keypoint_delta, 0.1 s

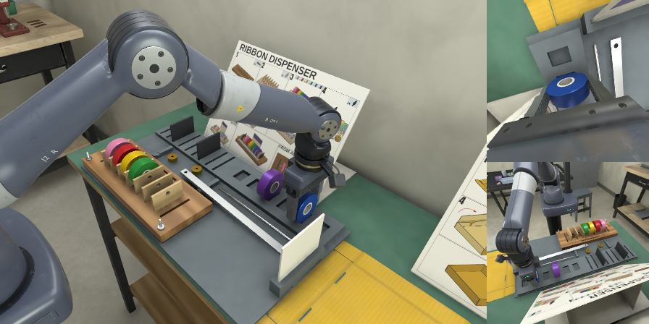R 142 582 591, 0 100 0, -72 0 -69, 73. Base. Camera 637, 1 61 79, 100 -1 0

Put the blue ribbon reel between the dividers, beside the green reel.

R496472500494500494507500506 B500500500
